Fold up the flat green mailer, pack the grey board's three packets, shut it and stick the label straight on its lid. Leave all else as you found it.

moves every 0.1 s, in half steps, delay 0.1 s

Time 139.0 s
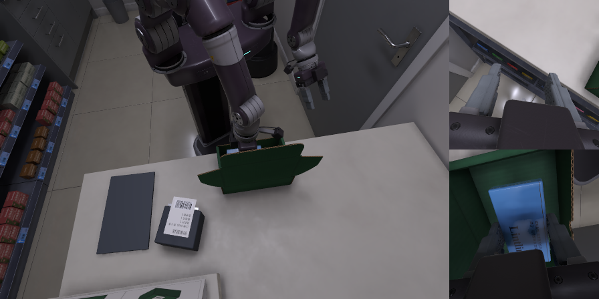C561 R500664335496600500489500599058e477549365 L568658382534577445415501448060e543545421

R516554500
R501538502
R497524504500500500513
R497512504
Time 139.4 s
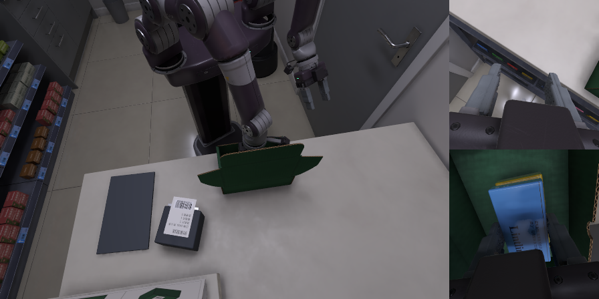C561 R507677335497600500489500599058e484559362 L568658381534577445415501448060e543545421

hold
hold
hold
hold
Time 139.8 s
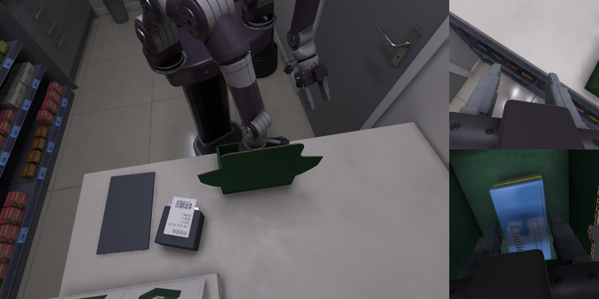C561 R507678335497600500489500599071e484560362 L568658381534577445415501448060e543545421

R498498501
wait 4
R497500499
hold
hold
hold
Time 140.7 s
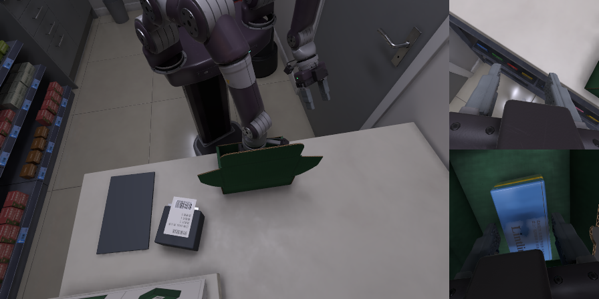C561 R506678335497600500489500599071e484561361 L568658381534577445415501448060e543545421

R497464506499498498500
R495432512
R494422515
R492426511500492500497
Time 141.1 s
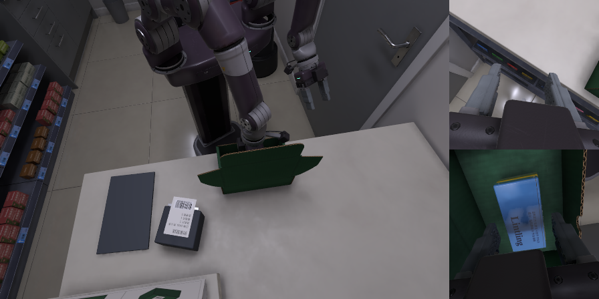C561 R506669336498600499488501599071e482554364 L568658381534577445415501448060e543545421

R482450501501456502500
R472474490501416502497
R466484484501400502500
R463484486501396502500
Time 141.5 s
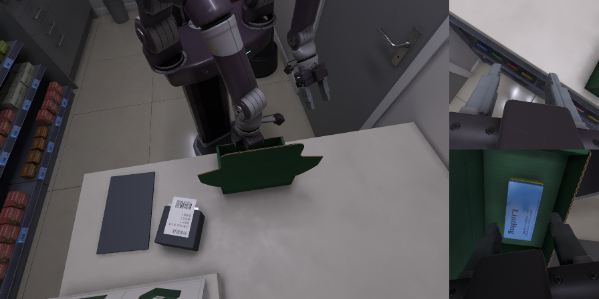C561 R502660336498600498447501585066e476546368 L568658381534577445415501448060e543545421

R463484486503396501500
R464484488503398501496
R466484487500396500500
R466484487500396500500
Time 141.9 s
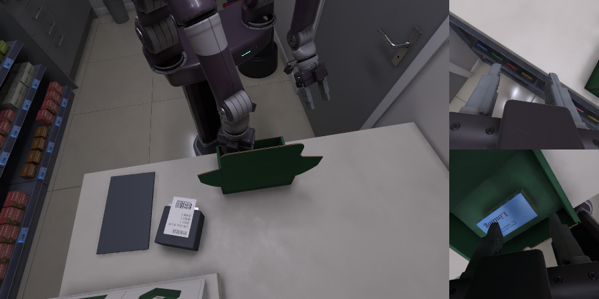C561 R494656332500600499402500522062e471543366 L568658381534577445415501448060e543545421

R464484488501396502500
R468486488498404501500
R480494493483442493500
R492498498468480483497
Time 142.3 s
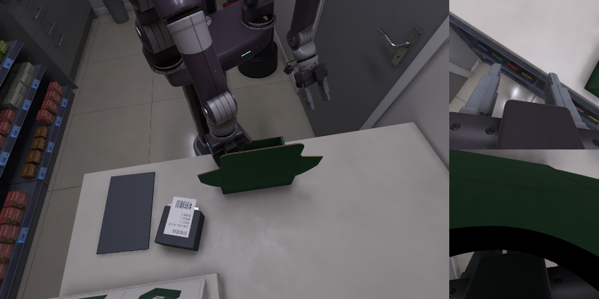C561 R487654329502600497413501451062e465540366 L568658381534577445415501448060e543545421

R499498503463496479500
R501496502463500479500e479496537 Le502500499
R500494500471502484500
R498496501480500488500
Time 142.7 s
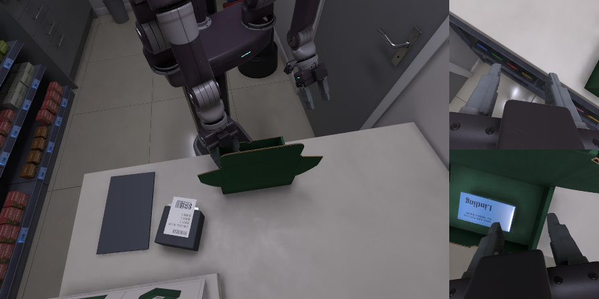C561 R487654329516595474415500448059e461538373 L568658381534577445415501448060e543545421

R499500503483500489500
R496502500483502489500
R496498500484500491500
R500496504484500488500
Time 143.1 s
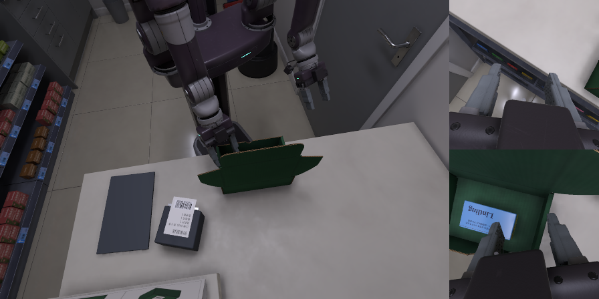C561 R487654329524588459414499448059e459539375 L568658381534577445415501448060e543545421

R500498504484500488500
R499498503484500491500
R499498503485500493500
hold
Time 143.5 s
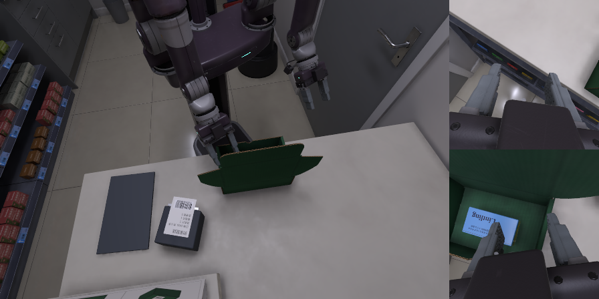C561 R487653329531580449414500448059e459540376 L568658381534577445415501448060e543545421

hold
R498498501499500498500
B499502494
B498508480
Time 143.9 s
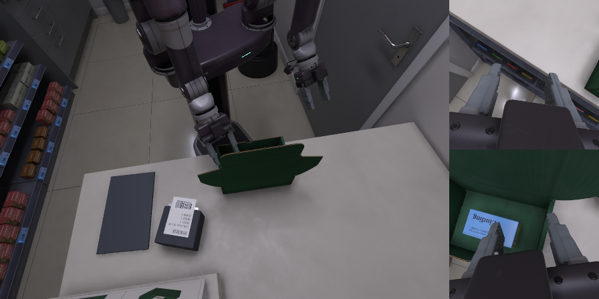C561 R487653329532578447414500448059e459541376 L568658381534577445415501448060e543545421

B497514464
B496519451
B495524441
B495526434
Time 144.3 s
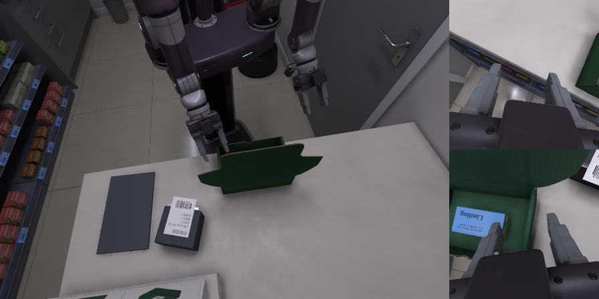C561 R477653333526578443409500459059e456541381 L564658375527577442409501459060e544545418

B495526432
B495526435
B495524440
B496519450
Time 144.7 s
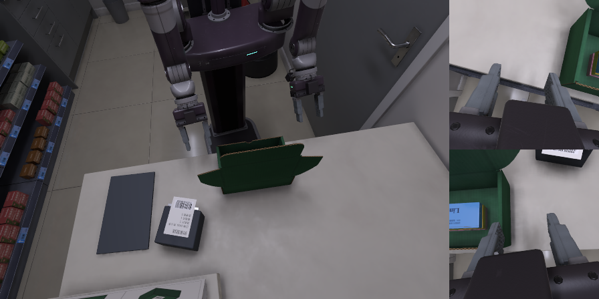C561 R463653341514578439402500478059e452541393 L556658365515577437402501478060e546545411

B497514464
B498508480
hold
hold
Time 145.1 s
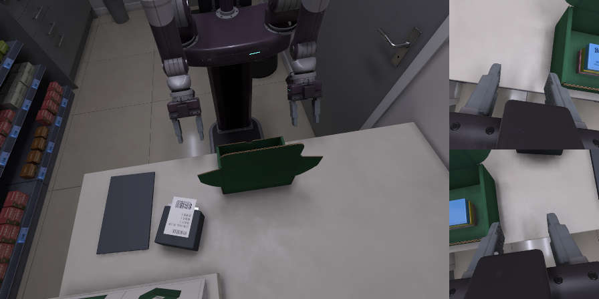C561 R457653346508578438401500488059e451541400 L553658361508577436401500487060e546545407

hold
hold
hold
R502486478497474499506 L506482478498526501505
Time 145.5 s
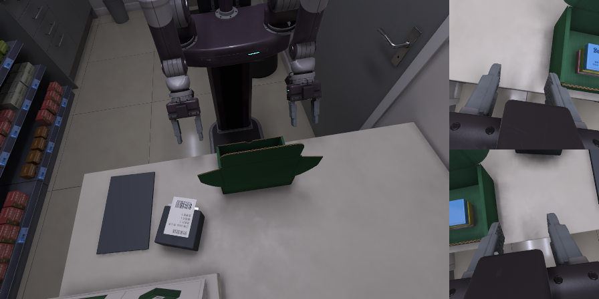C561 R457653346508578438401500487059e450541400 L552658361509577436401501487060e546545407

R501472456497450499511 L511466453498550501510
R497468449497442499500 L517460447500558500500
R497470449497440499505 L520460448500560500505
R498470451496440497500 L519460451500560500500
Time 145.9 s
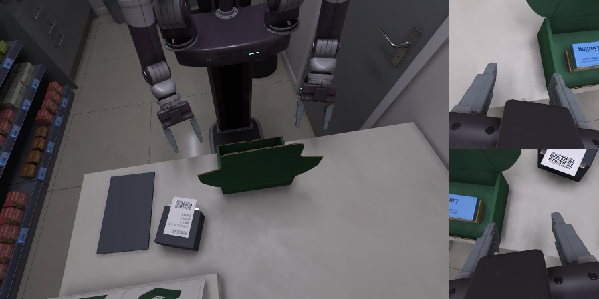C561 R457648337530577444412500453075e443540397 L555651351485576437403500523075e554542409

R497470454496442497505 L520460453498560501505
R497470456497442499500 L518462454498558501500
R497472461497444499500 L517466461500554500500
R496484480499466498500 L512478480500534500500
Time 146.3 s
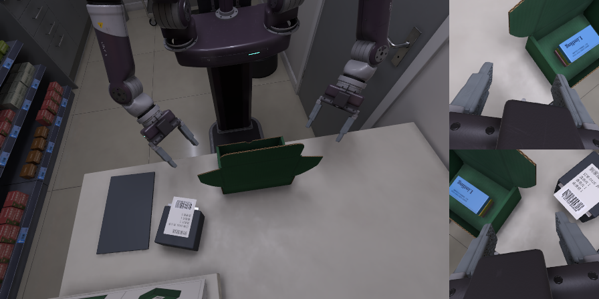C561 R457642326553576461441500419080e435540389 L559643340459575449422500563080e564541405

R498494496500490500500
R500496504498498501500 L499496503497502499500
hold
R499498503
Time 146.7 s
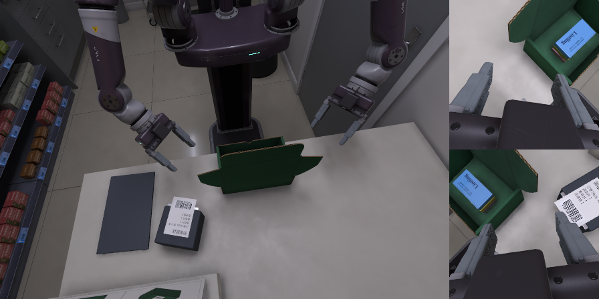C561 R457641324556576467449500414080e433542386 L560641338454575453429500570080e567542403

hold
hold
hold
L498498501
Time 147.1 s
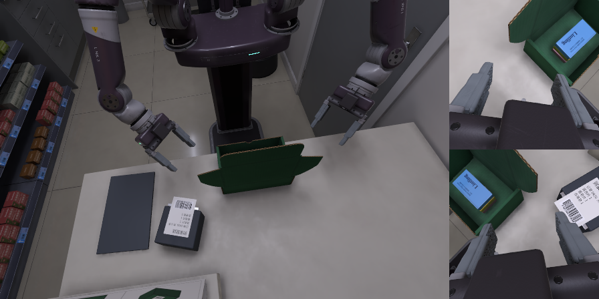C561 R457641324556576467449500414080e433542386 L560641338454575453429500570080e567542403

hold
hold
R511500487496478500500 L492500486497520499503
R522500474491454500504 L485502469494542497504
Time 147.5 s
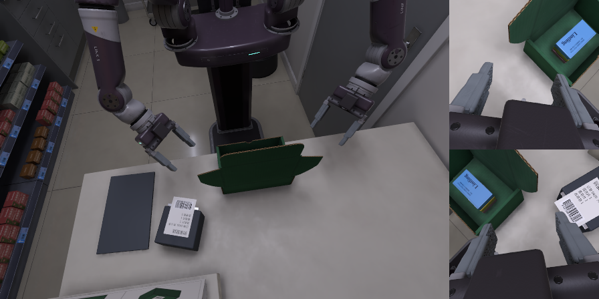C561 R457641324556576466449500414080e433542386 L560641338454575453429500570080e566542403

R527504470491446500500 L484506466492550498500
R527510474493450499500 L481510469492546498500
R532522480496466500500 L474522473495532498500
R540532485496480502500 L469534476497518499500
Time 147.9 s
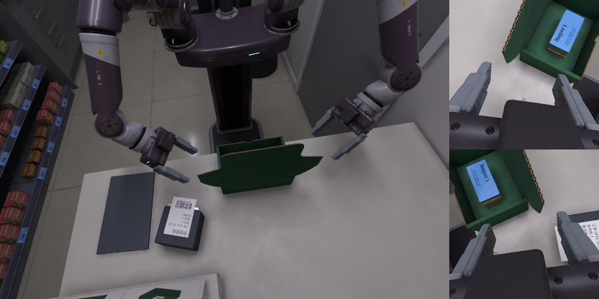C561 R463643317566574487487494401084e433552377 L555644330441574469460506591084e568551394

R541540487498486501500 L467538477497512499500
R539540488498490501460 L469538481499510498460
R524526494497494499460 L480524488500506500460
R507508501499498498473 L492506498498502501461
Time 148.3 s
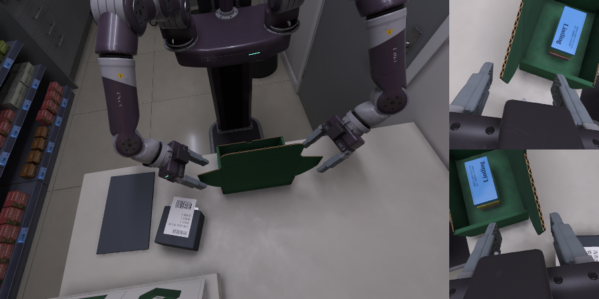C561 R471651314566575494498493400051e438561370 L549652325438575475469506595063e566560387

R499498503500502500500 L497498504
R497496504500502500460 L498496505500498500460
L499498503
hold
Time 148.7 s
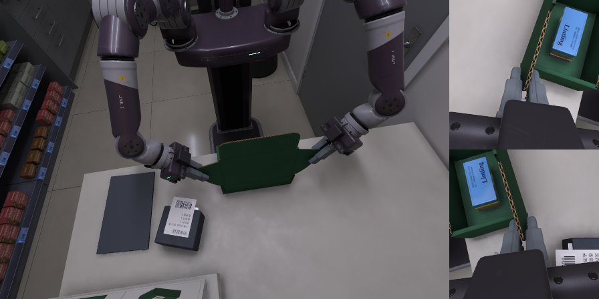C561 R472652314566575494498493400010e438562369 L548652325438574475469506595011e566561386

hold
hold
hold
R501498502498506501500 L499500503500494500500
R503498510502530499500 L495498507503470501500
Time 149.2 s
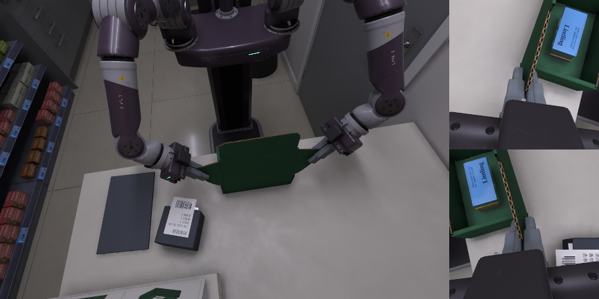C561 R472652314566574494498494400006e438562369 L548652325438574475469506595006e566561386

R508498519505556497500 L490498515505444504500
R514496529505574497500 L481498524502430504500
R517496536503582496500 L476498527501426502500
R518500538497576495500e544472556 L474500528496432505500e468478513
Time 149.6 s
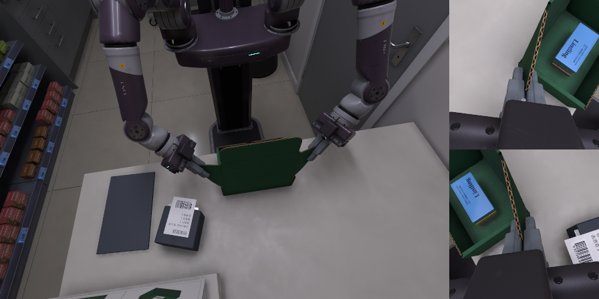C561 R473652317561574470460496408006e441553376 L546652327450574455436504577006e562553392

R519506535492566493500 L476506527489438506500
R522510531488560491500 L474510523487440505500
R523510529483558489500 L471510523482442505500
R522512527479558486500 L470512521479442507500
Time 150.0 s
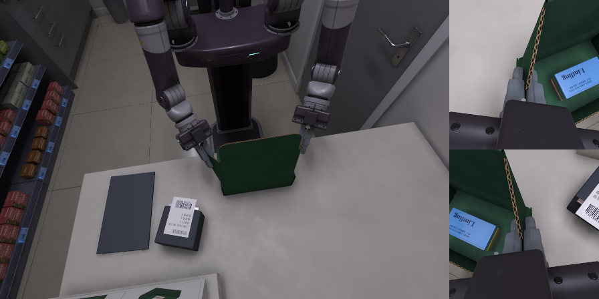C561 R477653323539568438419495442006e451550388 L541653332477568431407505536006e551548395

R521512525481556485500 L474514519475444509500
R521514523480554484500 L475514516474446512500
R519514519477548483500 L478514514474452512500
R514516517474536485500 L482516512471462509500
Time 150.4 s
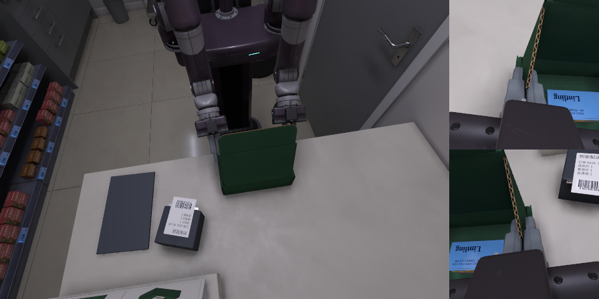C561 R481656328513554417401499483006e467557392 L536656335507554416400501492006e533556391

R509518516470522487500 L487518514468478504500
R504518516468510492500 L494520515468490499500
R501520515468502495500 L496520514470496498500
R498520513470496498500 L500520512470502496500
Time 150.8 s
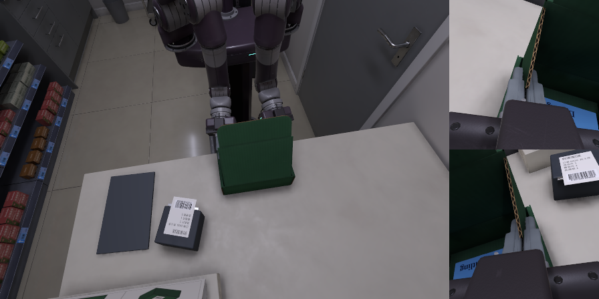C561 R483659331501537407400507501006e479571392 L533659337521537410403493475006e519571388

R494520510471492502500 L504520511472508490500
R494516510478490505500 L504516511478510489500
R498508508489494504500 L502508508490506494500
Le515504544
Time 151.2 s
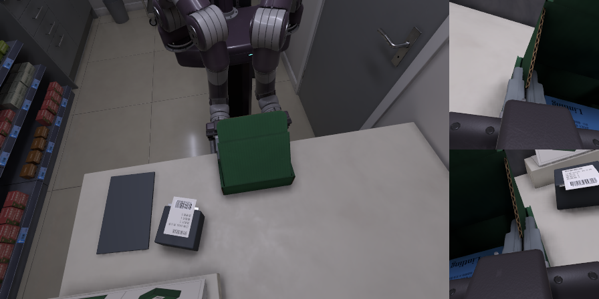C561 R482663332505515401400507496006e479587390 L534664339519515403402493480006e519588385

hold
R499498503
hold
L498500501500500500516
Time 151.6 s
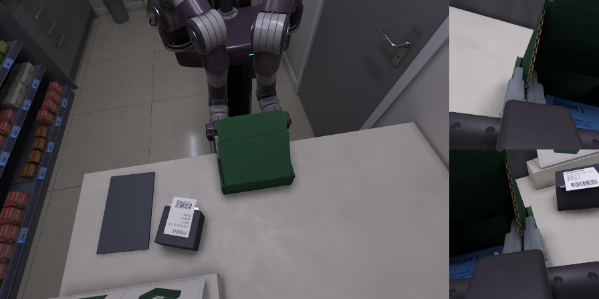C561 R482664333507512401400506494006e479588390 L534664340518513402402494481006e519590385

hold
hold
L501498502
L501496506
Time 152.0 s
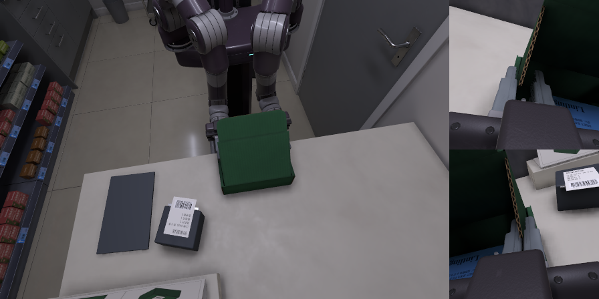C561 R482664333507512401400506494006e479588390 L534665340518513402402494481022e519590385

L496486543501500497500
L495474583505504493509
L512456568522512470500
L536438533538522445513
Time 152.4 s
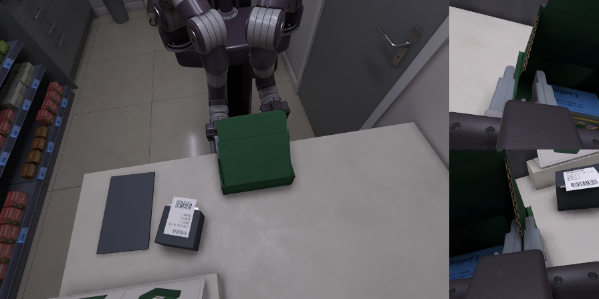C561 R482664333507512401400506494006e479588390 L533661351516517403401501484031e516588388

L551428513547528436500
L554424507549528432508
L543424499547534431500
L524424489542540431508e544356615
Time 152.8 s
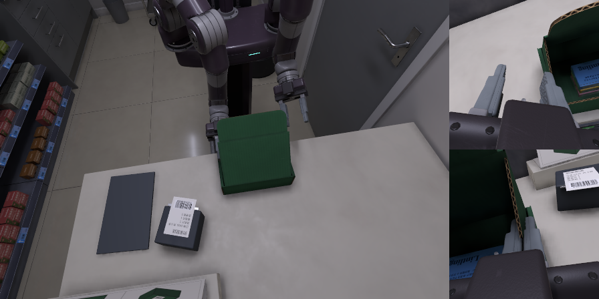C561 R482664333507512401400506494006e479588390 L544645354511544411413548513047e534556393

L506426474536544432500e517388618
L491428462534548433508
L486432458533550434500
L479438461532548437500
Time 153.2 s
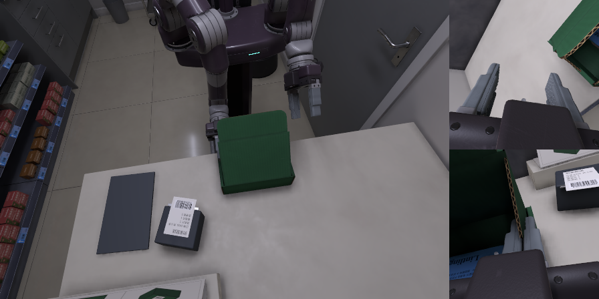C561 R482664333507512401400506494006e479588390 L544630347509562422458573554063e540531416

L445454466521534459500
L406476474509516484500
L387490480
L385498490
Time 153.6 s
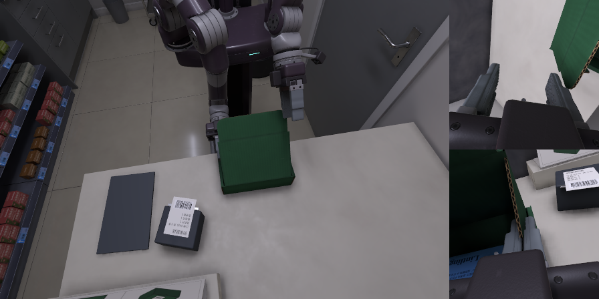C561 R482664333507512401400506494006e479588390 L530622340510570429490572569063e534526421

L422516515
L469536540501502502500
L494544540503502501500
L499544528503500501500
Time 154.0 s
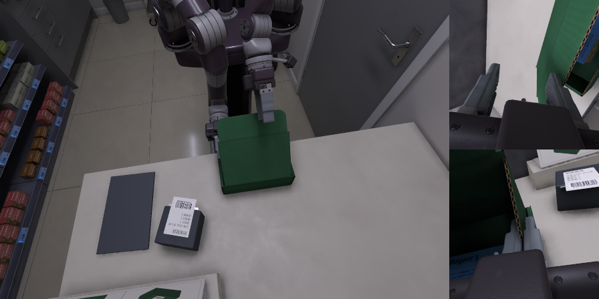C561 R482664333507512401400506494006e479588390 L516626342510570429490572569063e525528419

L501550518504500500500
L501554506505500502503
L503556501510500501500
L502556499512500500500
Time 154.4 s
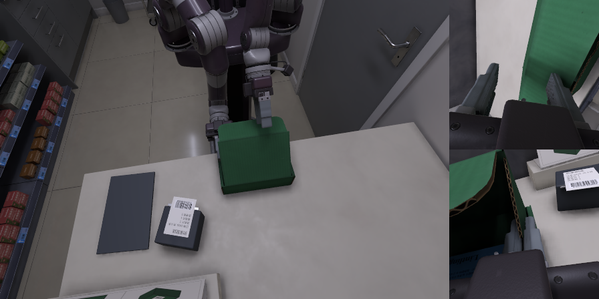C561 R482664333507511401400506494006e479589390 L516636346509572431490570571065e522532414

L505546493509500500500
L505534484504500500489
L506526478
L507522476499500498477
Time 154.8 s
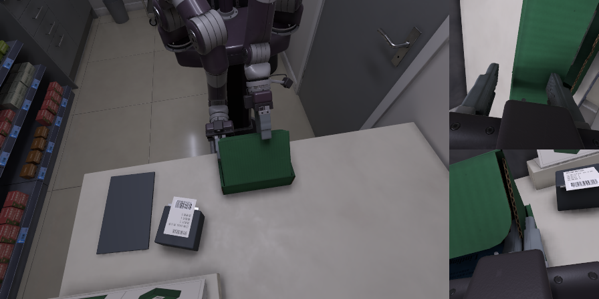C561 R482664333507512401400506494006e479589390 L516646343509576436490565575054e521537406

L505516477
L504516482500498500484
L503512485
L504516491501500502490
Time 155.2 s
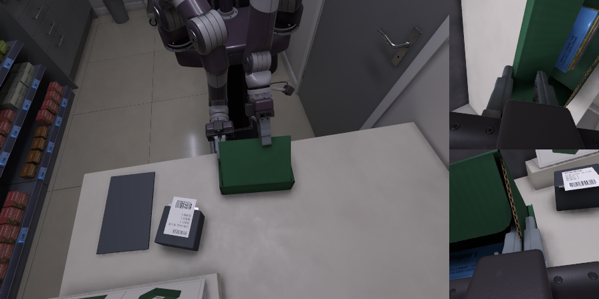C561 R482664333506512401400505495006e479589390 L517648338510575435490566575030e521541402

L504514491501500502490
L503516496503500501478
L504514498
hold
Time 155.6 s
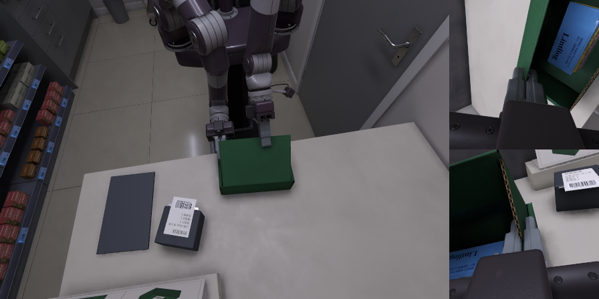C561 R482664333506511401400505495006e480589390 L517648336509574433491567573005e521541401

hold
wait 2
L501518502504498503523
L501518506
L501510506501498502519
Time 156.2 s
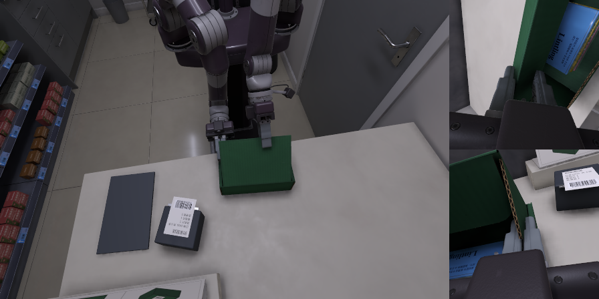C561 R482664333506512401400505495006e479589390 L517649337509575434491566574026e521542401

L501514518
L498514522501498502500
L498512517
L500508509
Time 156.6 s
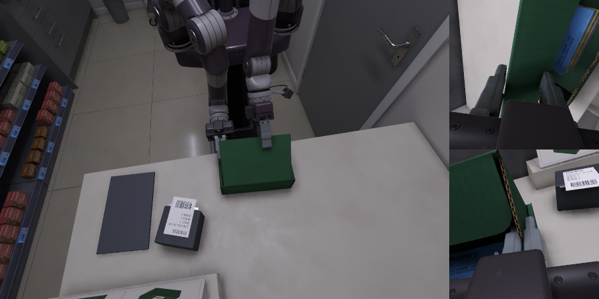C561 R482664333507512401400506494006e479588390 L517652339509575435490566575046e520543401

hold
hold
L502508499502506499500
R501498502502500499516 L503508496502512499500
L504508498
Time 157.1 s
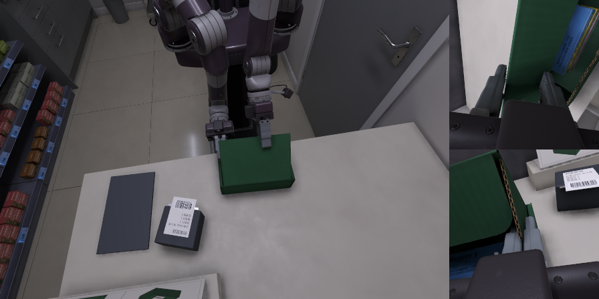C561 R482664333507511401400506494006e479589390 L517652339508575435491566575046e520543400

R501496506 L504506503
R498494526
R497492549500500500500 L502506504500500500500
R497490565
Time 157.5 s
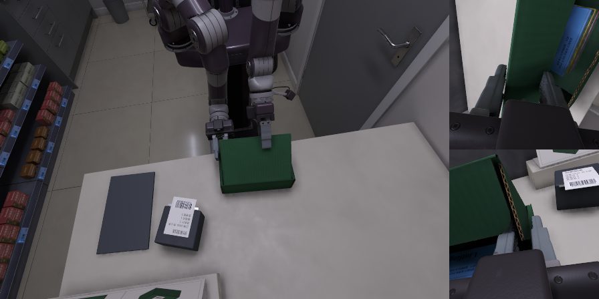C561 R482664335507512401400506494022e480588391 L517653339506576435494565576046e521543400

R487488568
R447488545 L500510504
R404490520500500504500 L504518507
R406494494503494521500 L503526510
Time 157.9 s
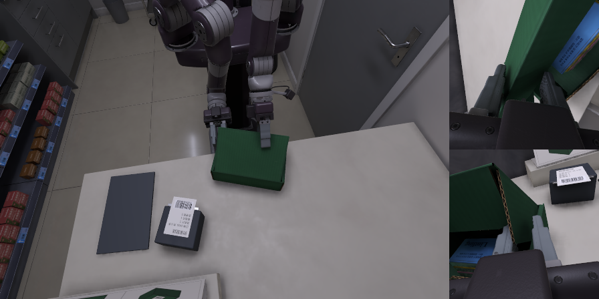C561 R477661346506512401400506495024e481587395 L517653340505576435495565576047e521544400

R430496472506492540500 L501530515
R459498467508492544503 L503524514
R484498484504496525500
R503498505499500498500 L504498503500500500500
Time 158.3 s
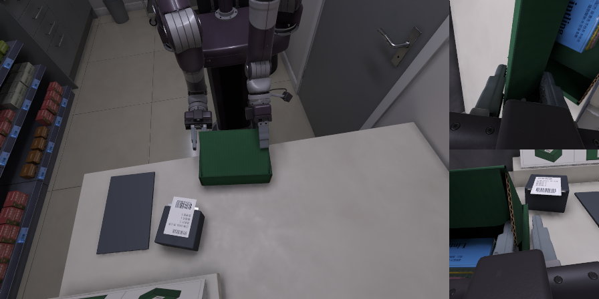C561 R463661342507518402402482490023e464583386 L516658342505575434494566575046e519547398

R507498508498502492500
hold
R500498500
hold
